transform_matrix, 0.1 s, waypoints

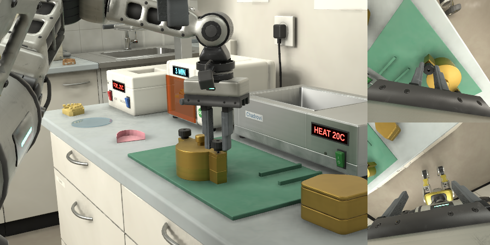R 278 29 1250, 0 0 -100, 0 -100 0, 110. L 392 395 995, 0 0 -100, -82 57 0, 24. Base. Camera 212 -593 1271, 11 97 -23, 99 -13 -4
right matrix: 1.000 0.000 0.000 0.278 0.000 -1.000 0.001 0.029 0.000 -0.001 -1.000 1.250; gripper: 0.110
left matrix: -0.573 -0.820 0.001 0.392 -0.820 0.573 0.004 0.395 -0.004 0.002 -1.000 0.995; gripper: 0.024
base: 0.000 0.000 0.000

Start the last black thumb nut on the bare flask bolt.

right matrix: 1.000 0.000 0.000 0.278 0.000 -1.000 0.000 0.029 0.000 0.000 -1.000 1.249
left matrix: -0.799 -0.601 0.002 0.392 -0.601 0.799 0.005 0.395 -0.005 0.003 -1.000 0.993; gripper: 0.013
